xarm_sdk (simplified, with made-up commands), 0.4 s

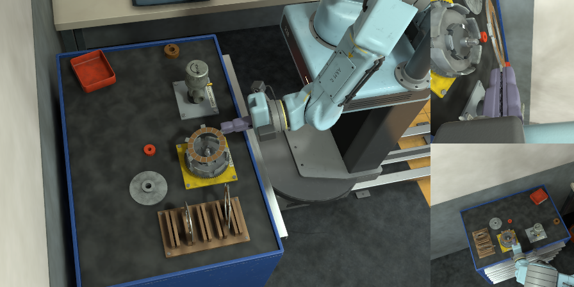R 444 286 98, 97 -6 -24, 24 5 97, 1. Camera 653 800 935, -18 -49 -85, -97 23 7
arm.set_servo_cartesian([444.1, 285.8, 97.8, 103.8, 3.7, 87.3])
arm.set_gripper_position(12)

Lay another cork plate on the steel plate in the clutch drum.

arm.set_servo_cartesian([440.2, 281.2, 70.7, 97.2, 3.6, 89.7])
arm.set_gripper_position(0)
